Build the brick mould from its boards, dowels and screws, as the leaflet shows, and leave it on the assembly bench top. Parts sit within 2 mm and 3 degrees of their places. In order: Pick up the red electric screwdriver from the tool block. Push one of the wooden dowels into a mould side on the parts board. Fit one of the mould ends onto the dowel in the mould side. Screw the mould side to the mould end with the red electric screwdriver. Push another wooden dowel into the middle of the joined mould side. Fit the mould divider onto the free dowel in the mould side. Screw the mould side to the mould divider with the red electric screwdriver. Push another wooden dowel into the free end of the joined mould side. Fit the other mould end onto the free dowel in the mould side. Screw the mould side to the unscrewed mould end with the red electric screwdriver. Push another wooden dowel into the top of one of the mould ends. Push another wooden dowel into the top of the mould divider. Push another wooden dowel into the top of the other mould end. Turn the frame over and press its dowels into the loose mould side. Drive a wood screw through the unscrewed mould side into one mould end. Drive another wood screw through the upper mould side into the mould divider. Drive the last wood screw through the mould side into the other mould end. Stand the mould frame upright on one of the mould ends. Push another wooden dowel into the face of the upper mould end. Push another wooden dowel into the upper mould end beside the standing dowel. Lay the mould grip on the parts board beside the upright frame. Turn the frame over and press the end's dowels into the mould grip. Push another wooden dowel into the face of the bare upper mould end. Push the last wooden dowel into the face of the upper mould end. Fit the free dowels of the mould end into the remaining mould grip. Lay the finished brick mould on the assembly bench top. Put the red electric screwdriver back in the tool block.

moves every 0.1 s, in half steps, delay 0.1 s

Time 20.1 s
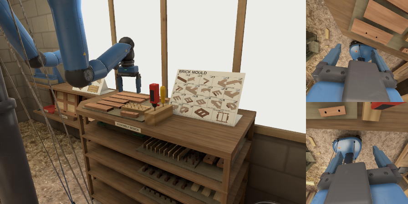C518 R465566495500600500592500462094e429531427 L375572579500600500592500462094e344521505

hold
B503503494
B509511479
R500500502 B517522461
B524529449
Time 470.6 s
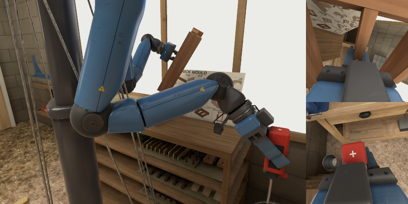C518 R575574353561570463448499415046e462542352 L542535515583552481547416474022e462549466

L522562417509520523500
L518574428509516526500
L516582438508514528500
L513590450508512530500
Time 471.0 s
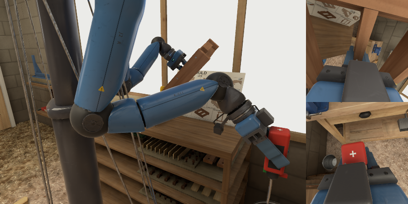C518 R575574353561570463448500415046e462542352 L547551498568570477559429460022e458549461

L511594459507510532500
L507598469509508535500
L505596477511506533500
L502594482511504533500
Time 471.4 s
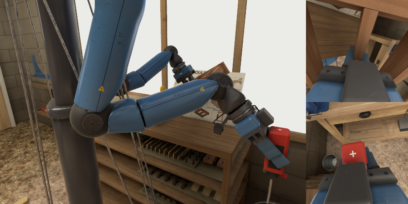C518 R575574353561570463448500415046e462542352 L549574491546586480571450451022e458549462

L499592484511502535500
L495590485513504534500
L492584488516504532500
L488576491516504530500
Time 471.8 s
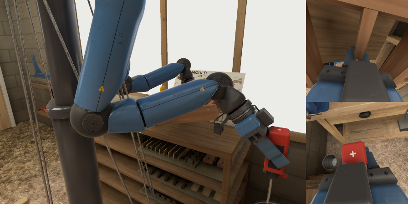C518 R575574353561570463448500415046e462542352 L549596488522597490580476445022e463549465

L489568494516504528500
L494558501510504519500
L501542506504502509500
L501520504
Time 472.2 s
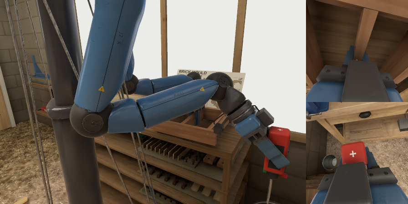C518 R575574353561570463448500415046e462542352 L548612488504600501581497442022e469549466

hold
L500492500
hold
hold
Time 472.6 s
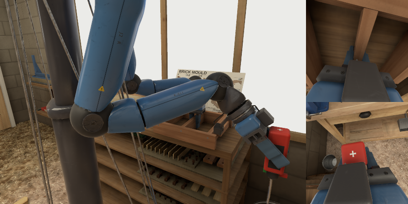C518 R575574353561570463448500415046e462542352 L548614488503600501581498442022e470549466

L503492503498500500500
L505490507496500501500
L505494507
L502498502
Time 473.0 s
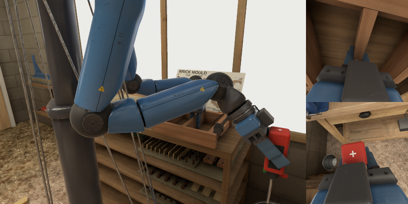C518 R575574353561570463448500415046e462542352 L549614489502600499581498442022e471548467

L500496500
hold
hold
hold
hold
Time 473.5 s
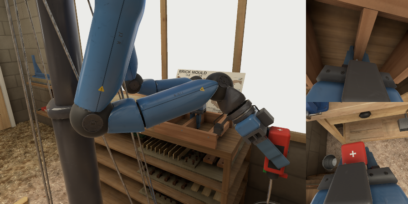C518 R575574353561570463448500415046e462542352 L549615489502600499581498442022e472548467

L500498498500500498510
hold
hold
hold
L498498500
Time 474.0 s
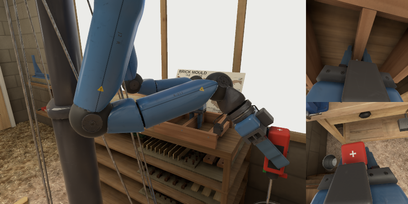C518 R575574352561570463448500415046e462542352 L550614489502600499581498442032e472548467

L498470502
L498438502
L498420502
L499416506500502500500
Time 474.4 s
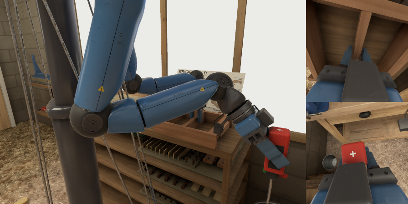C518 R575574353561570463448500415046e462542352 L549603489503600499581497442032e471548467

L502418529503508497500
L504426556508514493500
L505440581510520490500
L507448600513524486500
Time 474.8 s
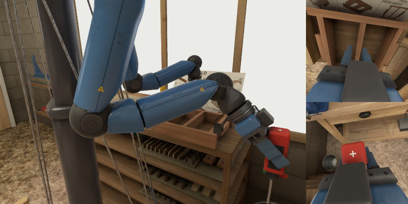C518 R575574352561570463448500414046e462542352 L550587500508600504575496434032e474548469

L507450608515526487500
L508452604517526487500
L507458592517522489500
L505466573514518491500
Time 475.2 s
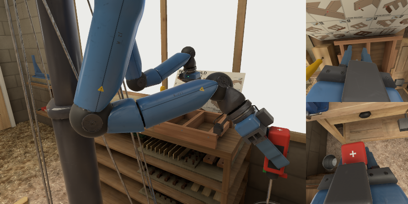C518 R575574353561570463448500414046e462542352 L552577523519597512561498421032e477547475

L503480542
L501492515502502498500
hold
hold
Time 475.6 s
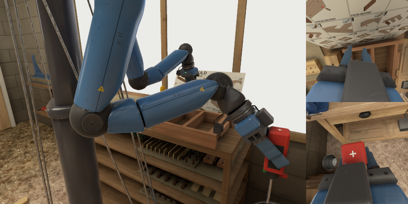C518 R575574352561570463448500415046e462542352 L552574528522597515557499418032e479546477

hold
B499502500
B497505500
B494509500
B491512500
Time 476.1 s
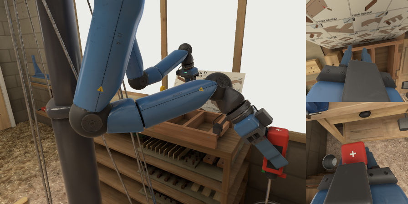C518 R573575354561570463448500415046e461542354 L551574529522597515557500418032e477546478

B488515500
B486519500
B484522500
B483525500
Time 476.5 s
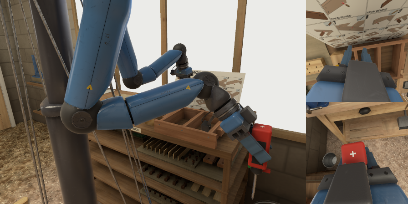C518 R565574359561570463448500415046e452542359 L542574535522597515557500418032e468546484

B481527501
B479530501
B476532500
B475534500
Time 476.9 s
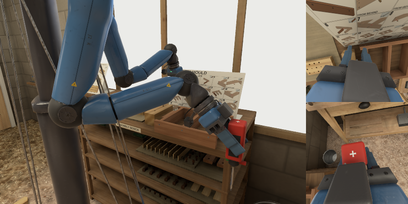C518 R552575369561570463448500414046e439542369 L529574545522597515558500418032e455546493

B474536500
B473538500
B471540500
B471541501
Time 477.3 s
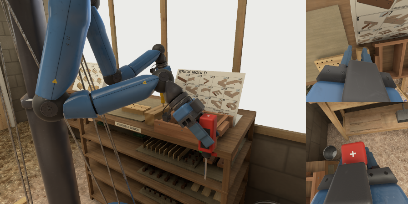C518 R535574381561570463448500414046e423542381 L512574557522597515558500418032e439546505

B470542501
B470542500
B470542500
B470542500
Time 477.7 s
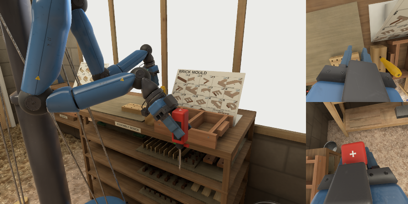C518 R516574395561570463448500414046e404542394 L493574570522596515558499418032e420546518

B469542501
B470541501
L498500500 B471540500
B472539500
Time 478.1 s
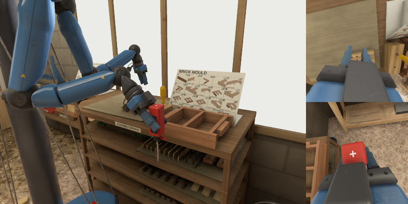C518 R498574408561570463449500414046e386542407 L475574583522596515558499418032e401546531

B473538500
B474536500
B476534500
B477532501
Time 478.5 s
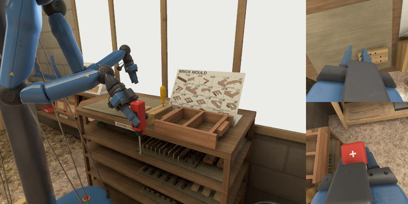C518 R482574419561570463449500414046e370542419 L458574595522596515558499418032e385546543

B479530501
B480527500
B483524500
B485521500
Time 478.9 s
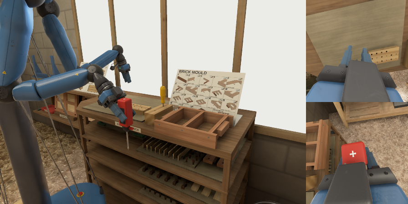C518 R469574428561570463449500414046e358542427 L446574604522596515558499419032e373546552

B487518500
B489515500
B492511500
B494508500
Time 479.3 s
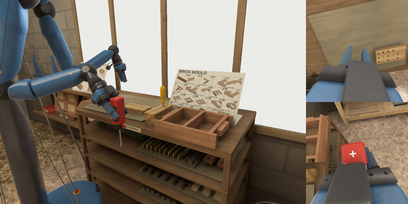C518 R463574433561570463449500414046e351542432 L439574609522596515558499419032e366546556

B497504500
hold
hold
hold
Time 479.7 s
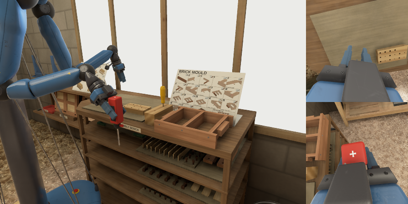C518 R462574434561570463449500414046e350542433 L438574609522596515558499419032e365546557

hold
hold
hold
R511490527
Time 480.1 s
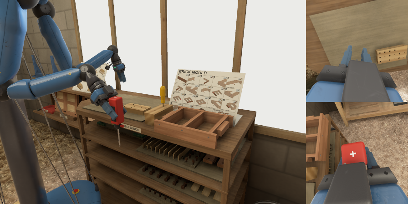C518 R462574434561570463449500414046e350542433 L438574609522597515558499419032e365546557

R527484553500502500500
R539480574
R544476587500502500500
R545474594500504500500
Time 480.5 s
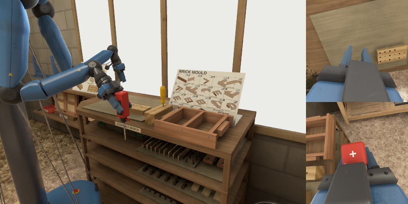C518 R469570449561570462447499415046e366547433 L438574609522596515558500419032e365546557

R545472594
R545472594500502500500
R546474592500502500500
R546474592502502500500
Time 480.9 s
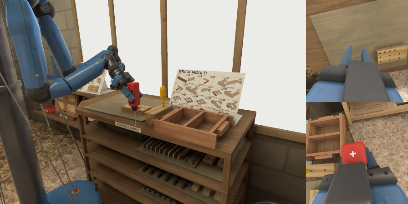C518 R479565469560570460445499416046e385549445 L438574609522596515558500419032e365546557

R547474594502502500500
R547472594500502498500
R546472592500502498500
R544472591500502500500
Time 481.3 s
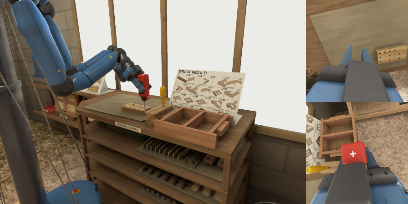C518 R490560490559570459443500418046e401545461 L438574609522597515558500419032e365546557

R544474591500502500500
R541478585
R535488573502502500500
R522510548
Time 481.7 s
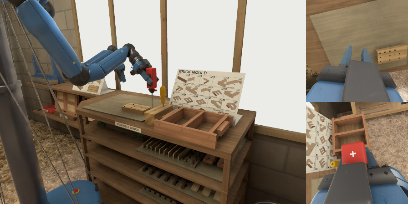C518 R499556509558570458442499419046e413537476 L438574609522597515558500419032e365546557

R510530521
R501524504
hold
R498498500
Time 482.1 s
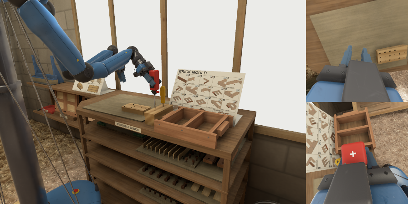C518 R500560512558570458442500419046e414536478 L438574609522597515558499419032e365546557

hold
hold
hold
hold
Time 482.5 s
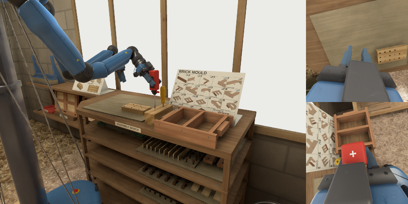C518 R500560512558570458442500419046e414536478 L438574609522597515558499419032e365546557

hold
hold
hold
R498496498
hold
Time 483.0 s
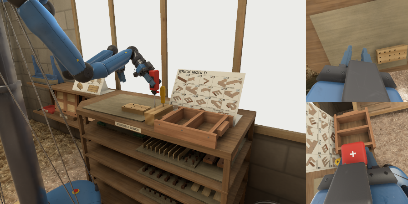C518 R500560511558570458442500419046e414536478 L438574609522597515558499419032e365546557

hold
hold
R496504499
R496510499
R498514500
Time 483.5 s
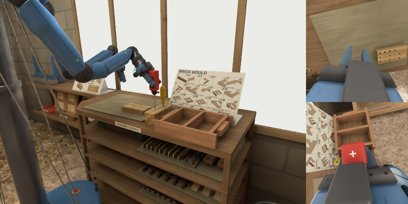C518 R500561511558570458442500419046e414536477 L438574609522597515558499419032e365546557

R498514500
R498516500
R498514500
R498508500
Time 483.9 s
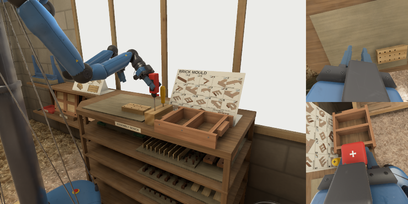C518 R500565511558570458442500419046e413537477 L438574609522597515558499419032e365546557

hold
hold
hold
hold
R500520500
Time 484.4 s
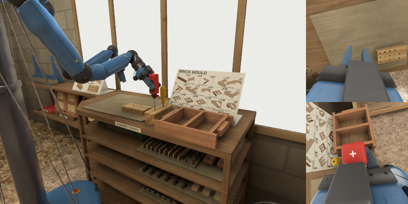C518 R500565511558570458442500419046e413537477 L438574609522597515558499419032e365546557

R500540500
R500562498
R505558497
R502536498
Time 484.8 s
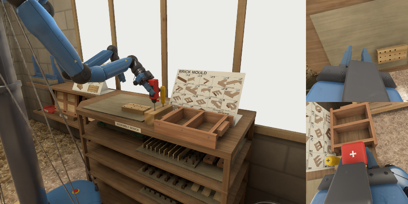C518 R500575511558570458442500419046e412537476 L438575609522597515558499419032e365547557

R500522500
R498508500
hold
hold
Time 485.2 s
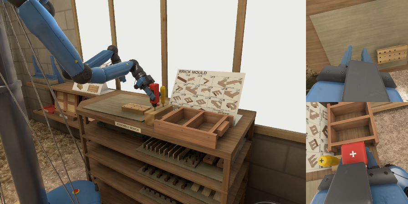C518 R500578511558570458442500419046e413537476 L438574609522596515558499419032e365546557

hold
hold
hold
hold
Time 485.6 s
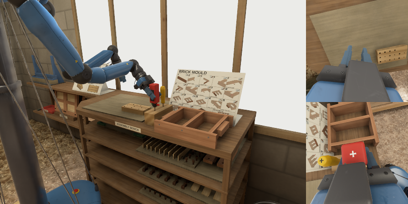C518 R500578511558570458442499419046e413537476 L438574609522597515558499419032e365546557

R500498500498500498500
hold
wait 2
R500498498500500498522
hold
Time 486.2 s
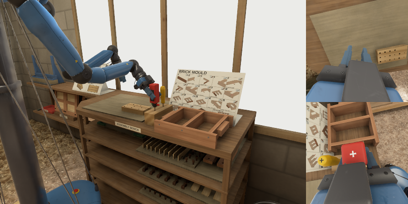C518 R500579511558570458442500419046e412537476 L438574609522597515558499419032e365546557

hold
hold
R500500500
hold
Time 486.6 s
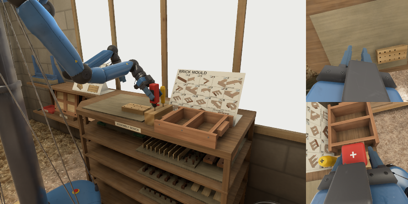C518 R500578511558570458442500419068e412537476 L438574609522596515558499419032e365546557

R493492505
R481478512
R471466520
R466460523
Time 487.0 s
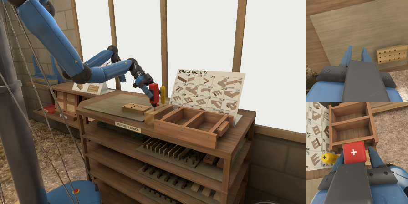C518 R497574514558570458442500419068e411537477 L438574609522597515558499419032e365546557

R466460523
R469464522
R478474516
R490488508
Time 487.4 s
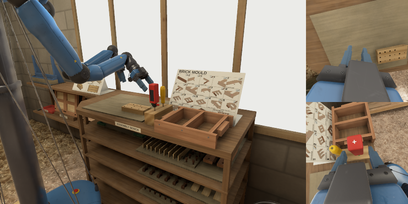C518 R490567518559569458442500419068e409537479 L438574609522597515558499419032e365546557

hold
hold
hold
hold
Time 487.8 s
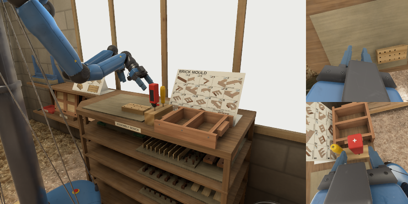C518 R490566519558569458442500419068e409537479 L438574609522597515558499419032e365546557

hold
hold
hold
hold
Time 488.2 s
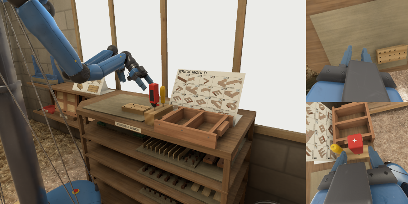C518 R490566519558569458442500419068e409537479 L438574609522597515558499419032e365546557

done
